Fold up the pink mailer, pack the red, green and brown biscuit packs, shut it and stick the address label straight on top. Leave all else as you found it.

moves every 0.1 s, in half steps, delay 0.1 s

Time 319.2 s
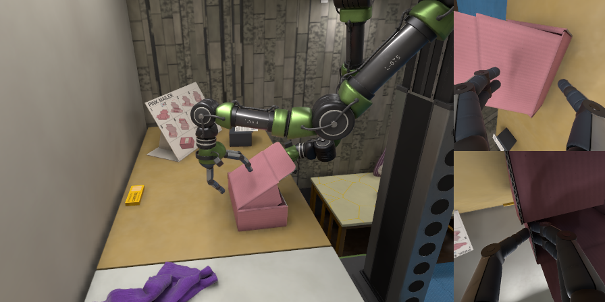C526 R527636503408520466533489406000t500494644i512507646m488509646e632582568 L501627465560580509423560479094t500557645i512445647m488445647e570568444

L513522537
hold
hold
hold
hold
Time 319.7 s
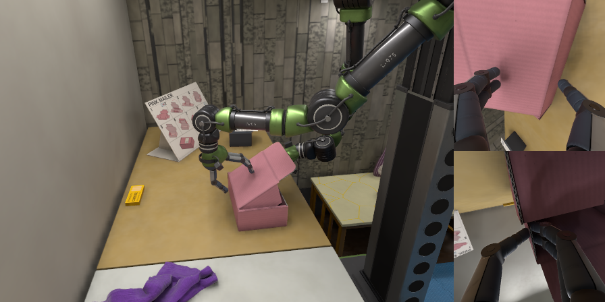C526 R527636503408520466533489406000t500494644i512506646m488509646e632582567 L503633473562578509423563488094t500557645i512445647m488445647e570567447

hold
hold
L496490501
L494488501
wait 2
L496490501
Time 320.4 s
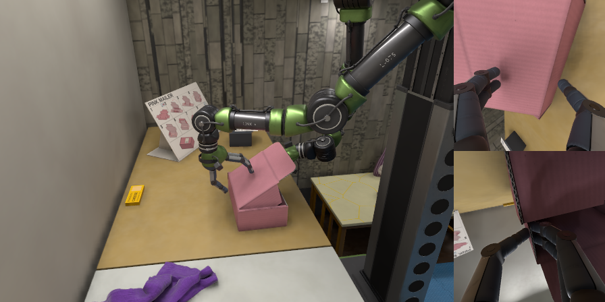C526 R527636503408520466533489406000t500494644i512506646m488509646e632582568 L502633473562578509423563488094t500557645i512445647m488445647e569566447

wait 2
L502494500
L506498499
L513502498502498502500
L515504497
L515506497502498500500
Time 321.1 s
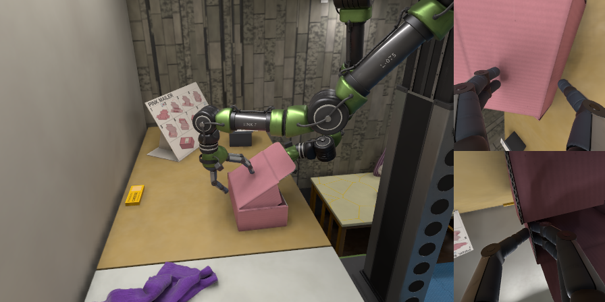C526 R527636503408520466533489406000t500494644i512506646m488509646e632582568 L503633473562578509423563488094t500557645i512445647m488445647e570567447

L515506497
Rt500518491i500475484 L511502498
hold
hold
L504500499500500500500
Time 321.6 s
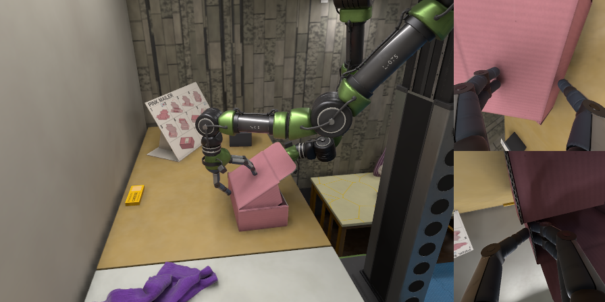C526 R527636503408520466533489406000t500494644i512506646m488509645e632582568 L505635473563577511424563487095t500557645i512445647m488445647e572569446

hold
hold
hold
hold
Rt500510496i500487493m500488495 L506500499499500504500
Rt500501500i500499500m500499500
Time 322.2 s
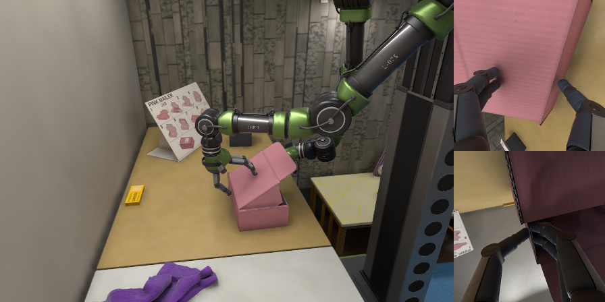C526 R527636503408520466533489406000t500494644i512506646m488509646e632582568 L505635473563577510424564487095t500557645i512444647m488445647e571568446

Rt500498500i500501500m500501500 L508502500499500506500
Rt500497500i500502500m500502500 L508504500501500506500
Rt500496499i500503499m500503499 L510504500501500506500
Rt500491500i500509500m500508500 L508504500499500506500
Rt500490500i500510500m500509500 Li500501500
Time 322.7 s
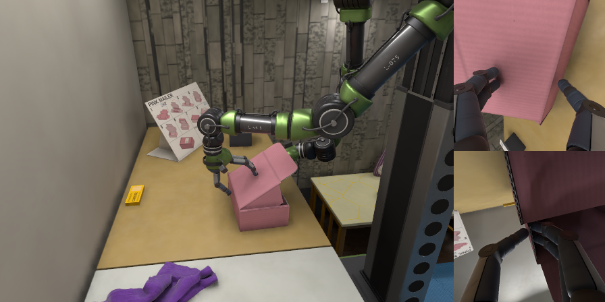C526 R527637503408521466533489406004t500489644i512510646m488512646e632582568 L506635473561579510422562487096t500557645i512443646m488444646e573570446

Rt500492501m500505501
Rm500502501 Lm500501500
Li500502500
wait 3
Li500503501m500502501
R506502493
hold
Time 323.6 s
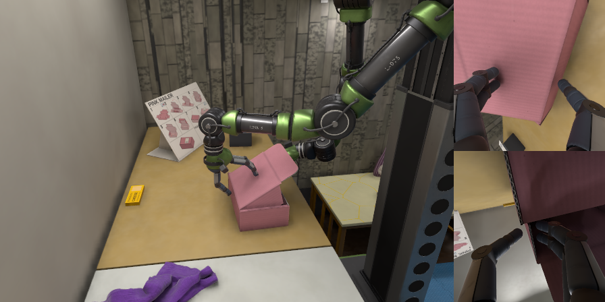C526 R527637503408521466533489406021t500480645i512519646m488519647e632582568 L506635473560579510422561487096t500557645i512443646m488444646e574570446

hold
R507502495
Lm500502500
Li500503500
hold
R510500500 Lm500502500
R522496504
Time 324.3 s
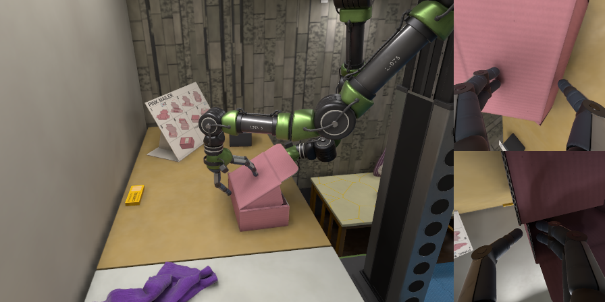C526 R527637502408521466533489406021t500480645i512519646m488519647e632582568 L506635473560579510422561487095t500557645i512445646m488444647e574570446

R541492510500498500500
R561488512
R567492499504502501500
R562504474508510500500 Li500502501
R552516447510518500500
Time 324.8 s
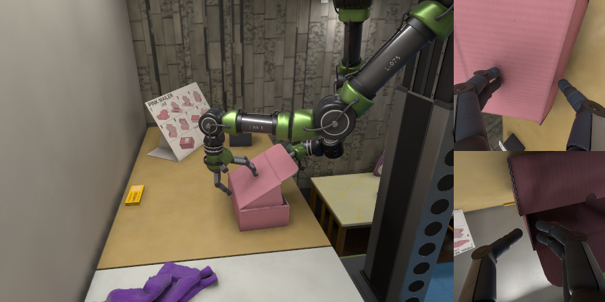C526 R536635504408521466533490406021t500480645i512519646m488519647e631579574 L506635473560580510422561487094t500557645i512445646m488445647e574570446

R543526429513522498500
R539530420513524498500 Lm500499500
R535532419515526499500
R525530429513522498500
R504528448508516500500
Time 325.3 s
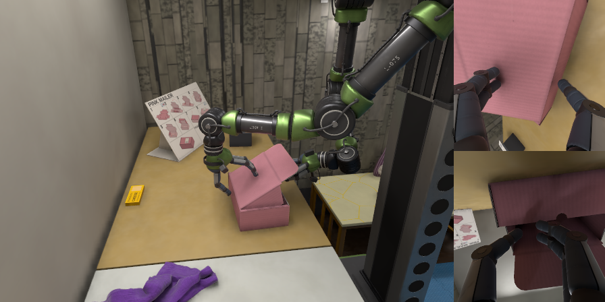C526 R543640491404523482518498402021t500480645i512519646m488519647e617585562 L506635473560580510422561487095t500557645i512444647m488445647e574570446

R490524469 L511502498501500506500
L515504499499498514500
L518508500498498520500i500502500
L518510502495498524500
L516512501495498525500
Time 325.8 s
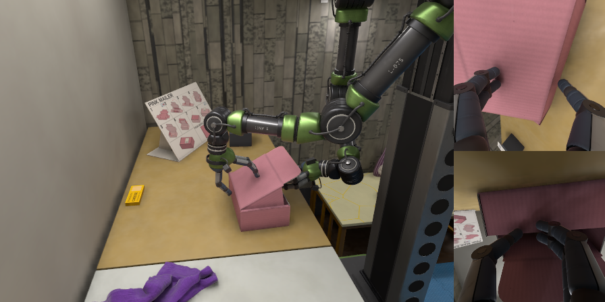C526 R541643486404524488512500401021t500480645i512519646m488519647e615587550 L507636473554583510418555486095t500557645i512445647m488445647e578573445

L514512501494500527500i500502500
L512512500497500524500
hold
hold
Li500501500
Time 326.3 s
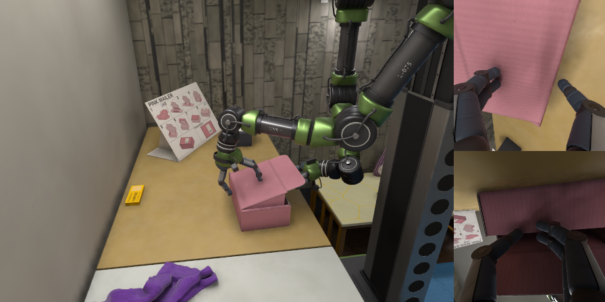C526 R542643486404524488513500401021t500480645i512519646m488519647e615587550 L508638473542590508411543484094t500557645i512445647m488445647e588578444

hold
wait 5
R503500523t500504500i500496500m500494500 Li500501501
R502498549
R500496582500498498500t500504500i500496500 L504502501
R495494603499496494500t500504500i500495500m500494499
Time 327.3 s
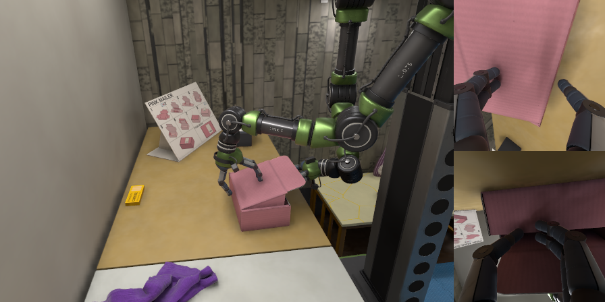C526 R541643488404524488513500401018t500482645i512518646m488516647e615587552 L508638473541591508411542484095t500557645i512445646m488445647e588578444

R487492616498488489500t500504500m500494499 Li500501500
R478488618497482483500t500504500i500495500m500495500
R475486611496478481500t500504500i500495500m500496500
R476484597496478479500t500504500i500495500m500496500 L504502499
R484472566495478473500t500504500i500495500m500496500 L509504498498498510500
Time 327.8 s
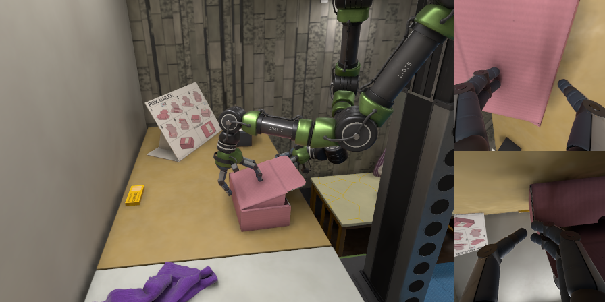C526 R537641511408532479521497402004t500488645i512511647m488508647e629580574 L508638473541591508411542484095t500557645i512445647m488445647e588578444

R491458533495478464500t500504500i500495500 L513508497496498518500
R496442509493476456500t500501500i500499500m500499500 L517512495495498524500
R497432495492474449500t500509496i500492497m500492497 L517514497495500525500
R501436484488474447500t500519489i500485492m500484492 L515514499494500527500
R508448469485474444500t500525484i500480489m500479488 L515516499494500527500
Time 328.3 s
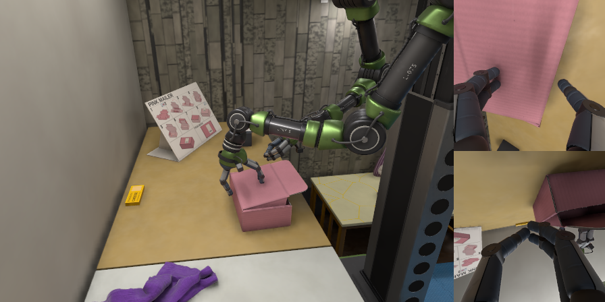C526 R534634520424554465533485407000t500494645i512505646m488504646e656573569 L510639473532595506407532483095t500557645i512445646m488444647e594581443

R520468453481476441500t500519489i500485492m500484491 L510514500496500522500
R530484441480476439500t500511495i500491496m500490495 L508510500i500500501
R538494432478478436500t500503498i500497498m500496498
R541498431478478436500t500498501i500502501m500501501
R542502423480480437500t500496501i500503501m500502501
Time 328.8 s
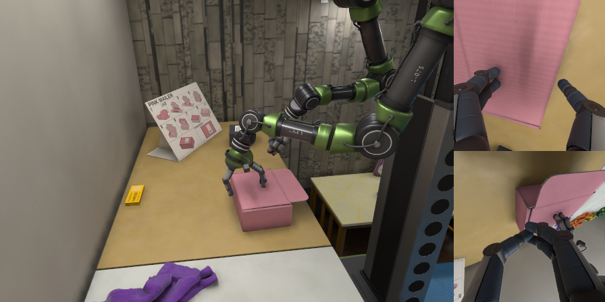C526 R538627512457573447535460416000t500498643i512502645m488501645e655577555 L511641472520598504404520482095t500557645i512445647m488444647e601584441

R544506413482480439500
R547512399485484452500
R547520387490490467500 Li500499500
R542522392
R535522407i500499500 Li500499499
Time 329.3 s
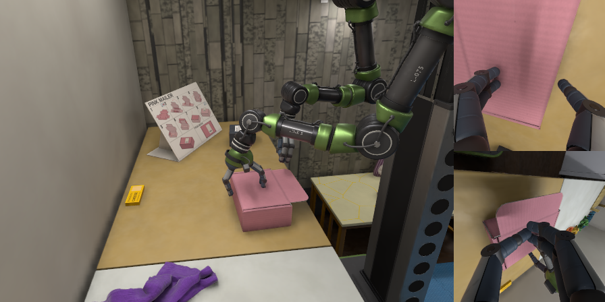C526 R546628494490575434526438426000t500495643i512504646m488502646e640583552 L510641472520598504404520482095t500557645i512445647m488444647e601584441

R525516438
R515510464
hold
hold
Li500501500
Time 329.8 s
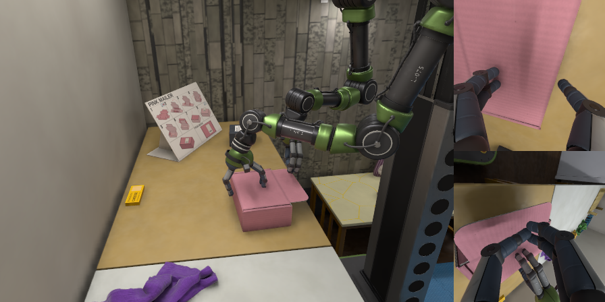C526 R550630482493575434524437426000t500494643i512504646m488502646e634584555 L511641472520598504404520482095t500557645i512444646m488445647e602584441

L504502501500500502500
R504510499i500499500 L506502499500500500500
R503526496 L510502500500500498500
R505542495 L513502498501500496500
R509548496500498498500 L510500500501500496500
R513548498501498496500
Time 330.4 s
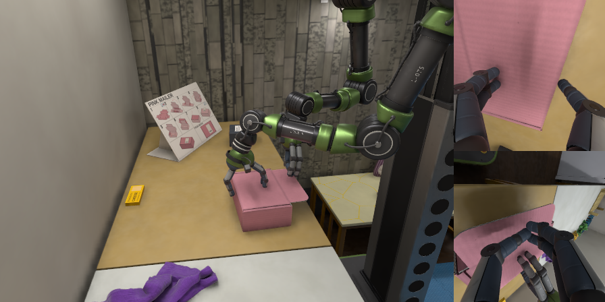C526 R550633481494575434524437426000t500494643i512504646m488502646e634584555 L512641472521598504404521482095t500557645i512445646m488445647e602584441

R513544498502500492500 L504500501500500498500
R508542500502500490500 L502500500500500498500
R502540498502500490500t500500501 L502500500501500496500
R496538497502500490500t500501500i500498499m500498499 L502500498501500496500
R491536496502500490500t500510495i500490495m500490495 L502500498501500494500
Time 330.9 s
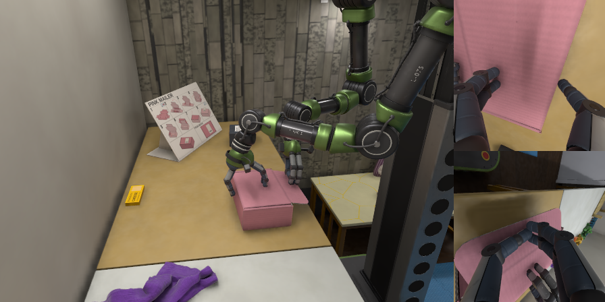C526 R551642481498575434521436426000t500497643i512504646m488503646e633584554 L512641473523597505405524482095t500557645i512445646m488444647e601583441

R495536495502506490500t500513493i500486493m500486493 L502500498
R511546496502522490500t500510495i500490495m500489495 L500500500501500496500
R529554496504538493500t500504498i500494497m500492497
R542560496504548493500t500500501i500498499m500495499 L502498500501500496500
R539550498503546496500t500500501i500498499m500496499 L504496501502500492500
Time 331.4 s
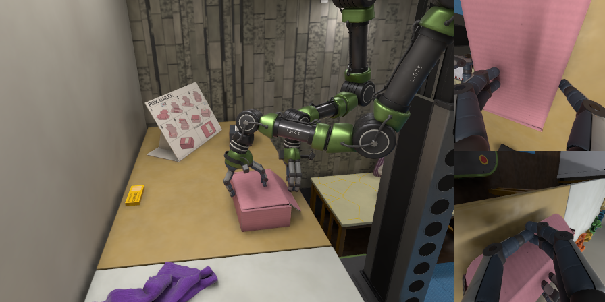C526 R552649480495576435508436424000t500498642i512503646m488503646e631585553 L512641472526596505405526482096t500558645i512445646m488444647e599583442

R521530496501530504500t500502500m500495498 L502494500504500482500
R501506496501512515500t500503499i500496498m500495498 L496490499505500475500
R485486495502500521500 L492488498507500467500t500497501
R479472494503494523500t500498501i500499500m500499500 L493486496507500465500t500495501
R475462493502494521500i500500499 L495486497508500463500
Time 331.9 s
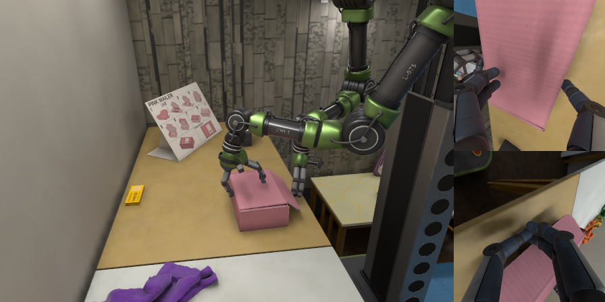C526 R554653480481576438501437423000t500497643i512503646m488502646e633584558 L510639472540591508410540483100t500561645i512445646m488444647e593580443

R475456493501496516500i500500499 L496488497508500463500t500492501
R473454492t500499500i500499500m500500499 L496488497508500463500t500490502
R471454492i500499500 L496490497505500464500t500489502
R469456490501502496500 L495488497506500469500t500489502
R467462489498504487500 L494486499505500476500t500490501
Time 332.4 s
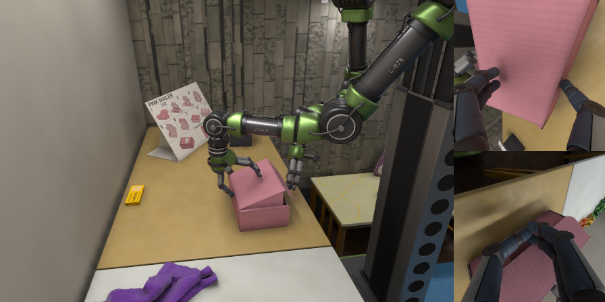C526 R549644480476575438508438422000t500495644i512504646m488503646e633584558 L508636472561578512423562485097t500559645i512445646m488444647e578573445

R467468491498508479500 L496486497505500485500t500491501
R467472491497508473500m500501500 Lt500492501
R467474491496510469500
R471476492496508471500
R481482494496506479500
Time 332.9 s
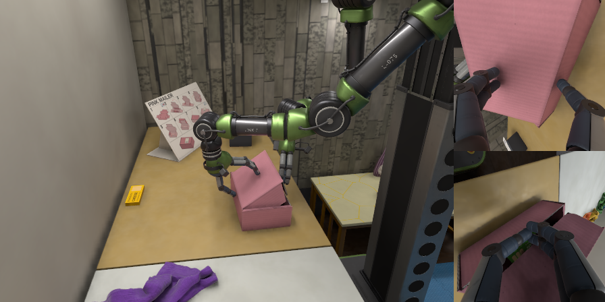C526 R542638478485577437493436423000t500495643i512504646m488503646e626586550 L508635471569571513430570487093t500555646i512445646m488444647e570568446

Lt500496500
Rt500499500 L499492504
Lt500499500i500501501
hold
Lt500501500
R500498498 L505500503498502510500
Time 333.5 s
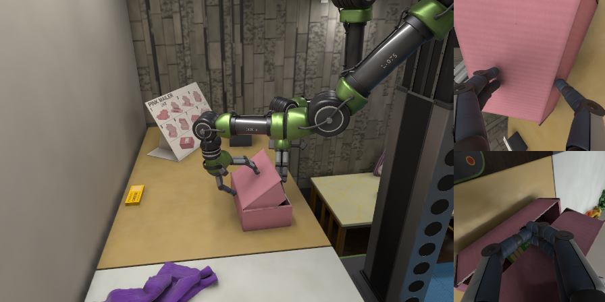C526 R540636478490577437487436424000t500495643i512504646m488503645e622587546 L508634472569571513430570487091t500553646i512444646m488444647e570567446

R500494498500502500500 L512506502496502520500t500502499
R504494499 L516510503494502527500t500502499
R508496500 L518512504494502531500t500503500
R514500501t500499501 L518514504494500531500
R518504500 L518514504494500531500
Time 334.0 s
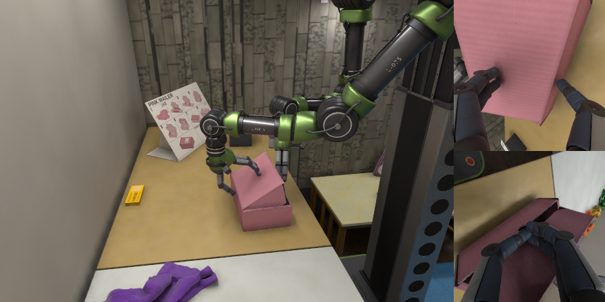C526 R541635478490577437486436425000t500495643i512504646m488503645e622587546 L509635472560579511422561486093t500555645i512444647m488444647e577572445

R522504500 L516516503495500534500
R528504502t500499500 L516516503495500534500
R540502504 L516518503495500536500
R550500506 L516518503492500537500
R558496508 L516518501492500537500
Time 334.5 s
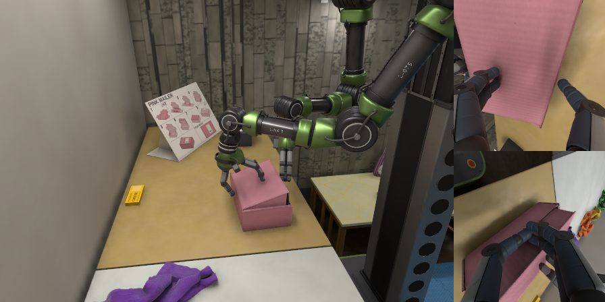C526 R545636478489577437486436425000t500495643i512504646m488504646e625586549 L510638472542590508411543485095t500557646i512444647m488444647e590579443

R556490507 L516516501493500535500
R550490506 L512516500496500532500
R540488504 L510514502496500528500
R526492501
L506508501498500512500
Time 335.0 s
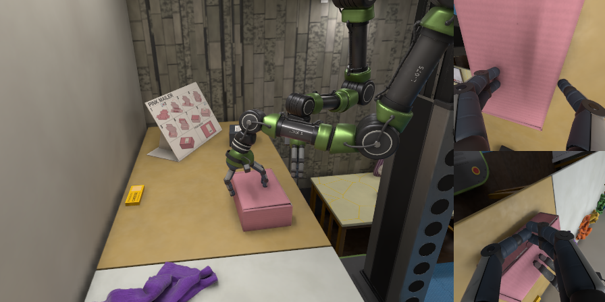C526 R554634480489577437486436425000t500495643i512504646m488504646e632585555 L512641473522597504404523483095t500557646i512445647m488444647e602584441

hold
Rt500500501m500499501
Rm500499500
hold
R504492501t500499501m500500499 L502498498500498502500t500494500i500506500m500507500
R502470511500504500500t500493501i500506500m500506500 L493478494502494502500t500489500i500512500m500512500
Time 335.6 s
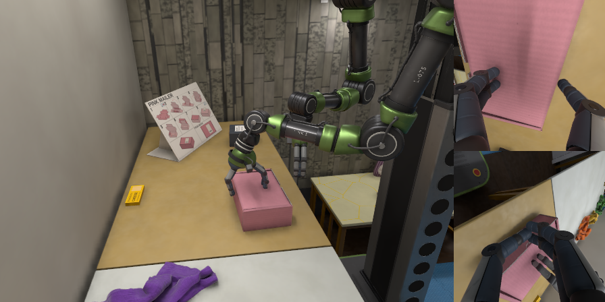C526 R556633480489577437486436425000t500495644i512504646m488503646e632584556 L512641473516599503403517483095t500557646i512444647m488444647e604584440

R490448529499510496500t500486502i500513501m500514501 L486458489505480503500t500489500i500512500m500512500
R462434558498522489500t500484501i500516501m500517501 L483444482515458505500t500489500i500512500m500512500
R430438584498534489500 L487444473524436505500t500489500i500512500m500512500
R402452599501544496500i500507500m500507500 L495452462530424502500t500489500i500512500m500512500
R389470606505550505500m500502500 L504462452533418497500t500488500i500512500m500512500
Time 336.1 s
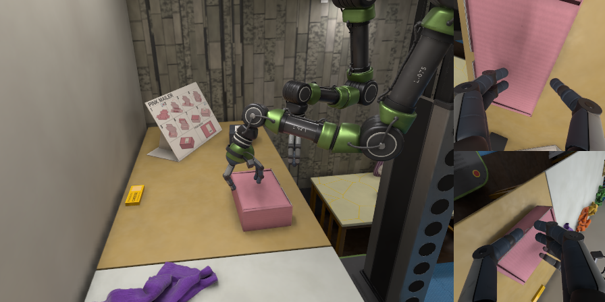C526 R551623488486576437476436427021t500480645i512518647m488518647e633585552 L509634470513598512407517466064t500542646i512460647m488460647e604584440

R380484606508552510500 L511470445535418491500t500488500i500512500m500512500
R378490608512552513500 L518476442535418487500t500487500i500512500m500512500
R376494609512550511500 L520480441536420483500t500488500i500512500m500512500
R376494609512548511500 L520482441539422477500t500493498i500505499m500505499
R374496609509544516500 L520482441540424473500t500497500i500502500m500502500
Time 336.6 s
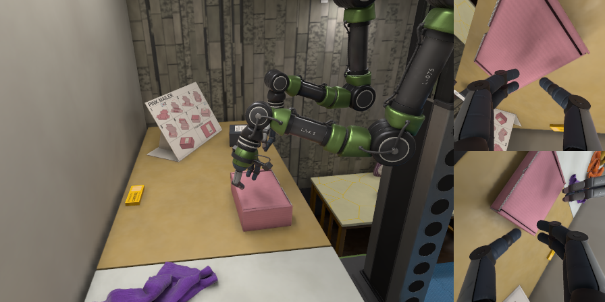C526 R526619509463578449456437436025t500478645i512520647m488521647e626587543 L510627461503591541441535427029t500523646i512477647m488477647e608586435

R375496611508542522500 L520484443539430471500t500494498i500504499m500504499
R382498617507540526500 L518486453534442472500t500486495i500511497m500511497
R400500629506538530500 L515490464525458479500t500499500i500501500m500501500
R432504643504538531500 L510494482515476487500t500504502i500499501m500499501
R471508653501538533500
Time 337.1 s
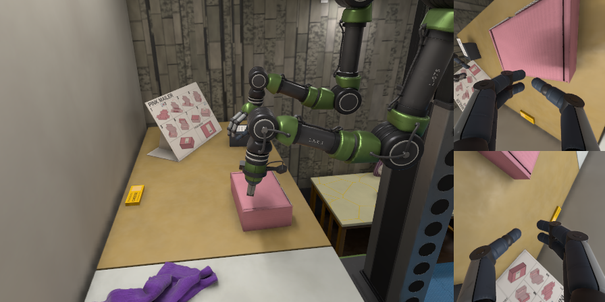C526 R501617533440573467447433447025t500478645i512520647m488521647e614587541 L513623450494578562486561422008t500512643i512486645m488486645e609586431

R517516657500538533500
R557520652497536534500
R587524644495536534500
R603524637493534535500 L504502499
R609526635490534537500
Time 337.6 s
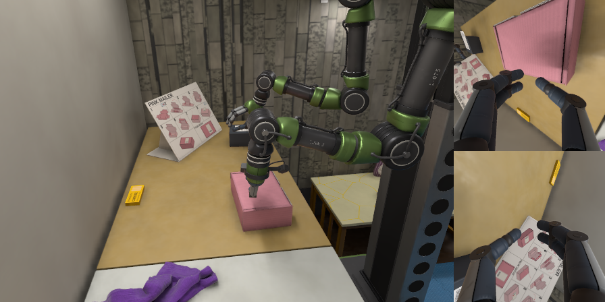C526 R501619560421559482451423459025t500478645i512520647m488521647e625587536 L513623450493576564491564423019t500519646i512482647m488482646e609586430

R612526633488532538500
R611528635486532538500
R611526635481530535500
R611526637472526527500
R606522630468522518500
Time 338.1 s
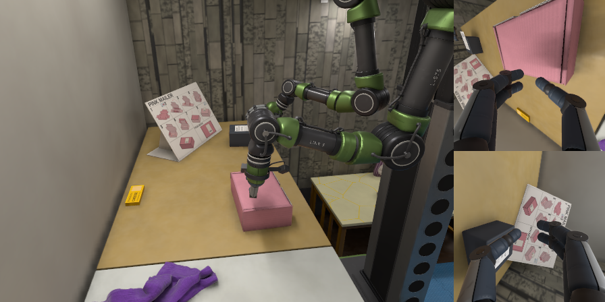C526 R524623590406534498468408478025t500478645i512520647m488521647e629584520 L514623449494576564491564423019t500519646i512482647m488482646e608586430

R590518610467516510500
R569514581473510503500
R541508547
R522504523
hold
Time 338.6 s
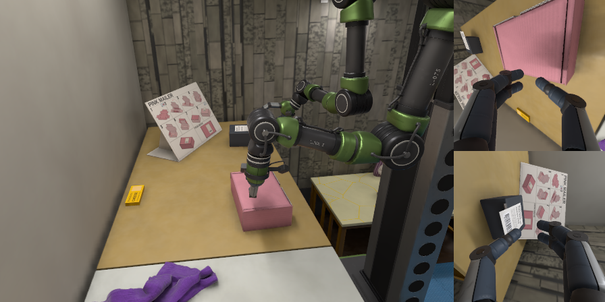C526 R539626610403526502474403498025t500478645i512520647m488521647e617586527 L514623449494576564491564423019t500519646i512482647m488482646e608586430

hold
hold
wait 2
L504502501
R504502503 L506504501
L508506500
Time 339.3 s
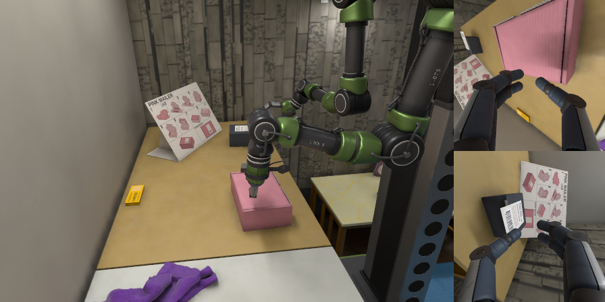C526 R541626611404526502474404500025t500478645i512520647m488521647e617586528 L514623449494576564491564423019t500519646i512482647m488482646e608586430

L506504499
hold
hold
R504514503
R504528503
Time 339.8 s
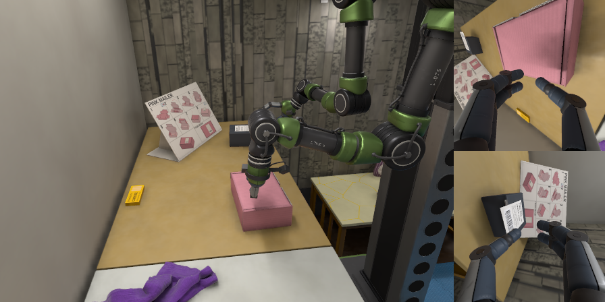C526 R541626611404526502474404500025t500478645i512520647m488521647e617587528 L514623449494576564491564423019t500519646i512482647m488482646e609586430

R504546503
R502558502
R497564504
R491562502
R477550501
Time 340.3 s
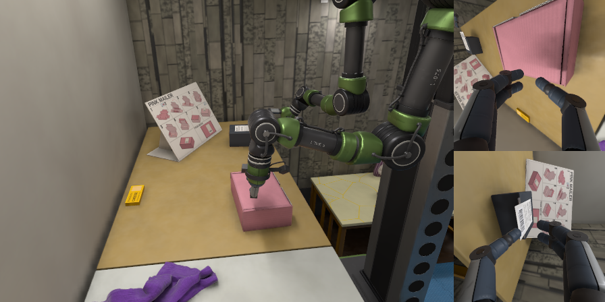C526 R540636612403526502474403500025t500478645i512520647m488521647e616587530 L514623449494576564491564423019t500519646i512482647m488482646e609586430

R463536503500502500500
R457520501
R463510501
R478504500
hold
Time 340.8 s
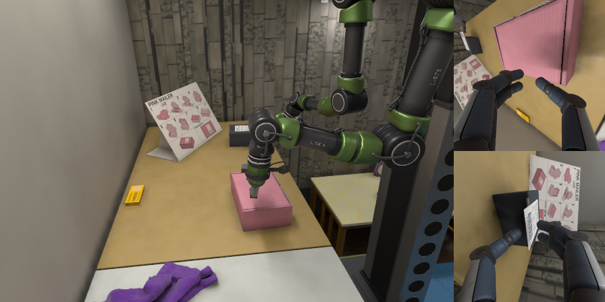C526 R532642612403526503474403500025t500478645i512520647m488521647e616587533 L514623449494576564491564423019t500519646i512482647m488482646e609586430

hold
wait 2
Rt500504500i500495500m500495500
hold
Rt500504500i500495500m500495500
R504502501t500504500i500495500m500495500
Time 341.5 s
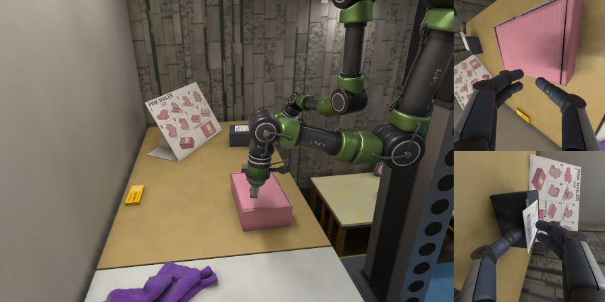C526 R531642612403526503474403500020t500481645i512518647m488517647e616587534 L514623449494576564491564423019t500519646i512482647m488482646e609586430

Rt500504500i500495500m500495500
Rt500504500i500495500m500495500
Rt500504500i500495500m500494500
Rt500504500i500495500m500494500
Rt500504501i500494500m500494500
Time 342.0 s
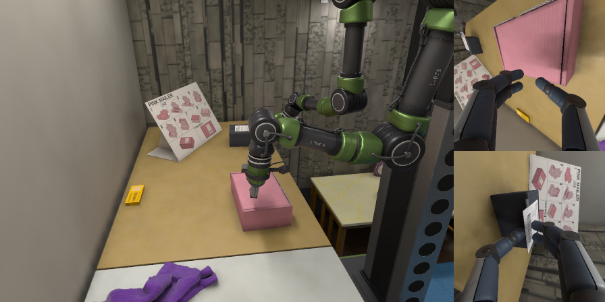C526 R531642612403526503474403500007t500486645i512511647m488511647e616587534 L514623449494576564491564423019t500519646i512482647m488482646e609586430

Rt500504501i500495500m500495500
Rt500505500
Rt500502499i500498499m500498499
Rt500505498i500496498m500496498
Rt500507496i500493497m500493497
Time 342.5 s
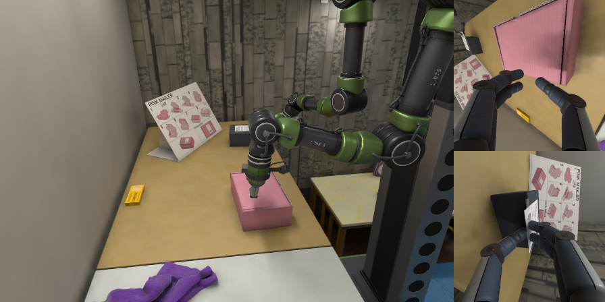C526 R532642612403526503474403500000t500490646i512506647m488506648e616587534 L514623449494576564491564423019t500519646i512482647m488482646e609586430

Rt500509496i500493497m500492497
hold
Ri500492496m500492496
Ri500493497
hold
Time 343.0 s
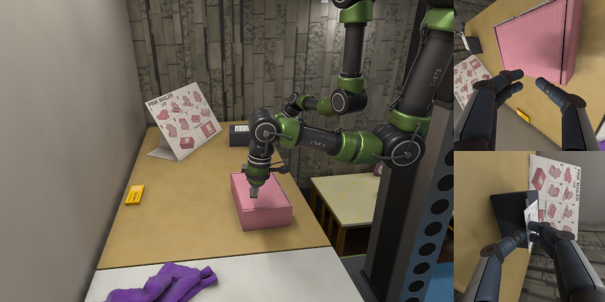C526 R531642612403526503474403500000t500491645i512505647m488505647e616587534 L514623449494576564491564423019t500519646i512482647m488482646e609586430

hold
R510494502
R516484501
R526468501
R537452499
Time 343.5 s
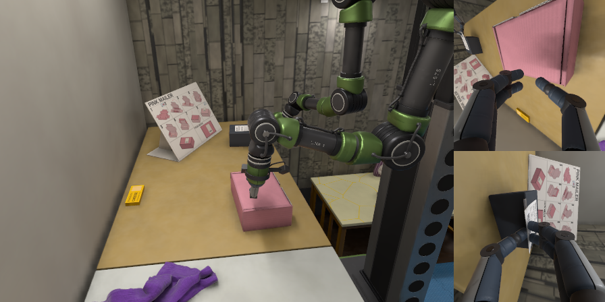C526 R532640612403526503474403500000t500492645i512505647m488505646e616587534 L514623449494576564491564423019t500519646i512482647m488482646e609586430

R539440500
R537434499
R526432501
R520430500
R514428501
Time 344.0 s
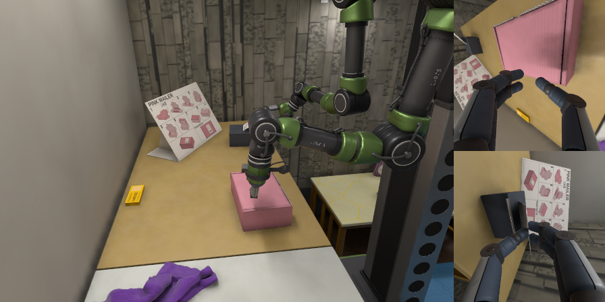C526 R538628612404526503474404500000t500492645i512505647m488505646e617587529 L514623449494576564491564423019t500519646i512482647m488482646e609586430

R507430497
R477444481500498500500
R443462460500496500500
R410474439
R393478423500496500500
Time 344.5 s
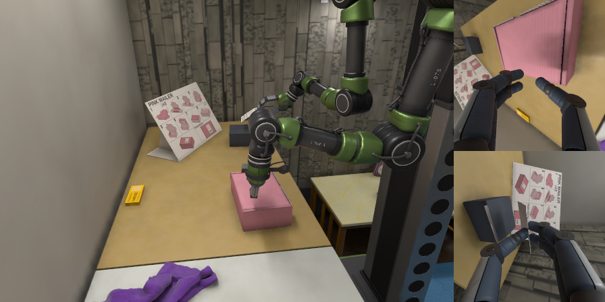C526 R535617610404527503473404500000t500492645i512505647m488505646e618586528 L514623449494576564491564423019t500519646i512482647m488482646e609586430

R389480412498494502500
R393480403
R403484393498494502500
R416486381
R433492370500494500500
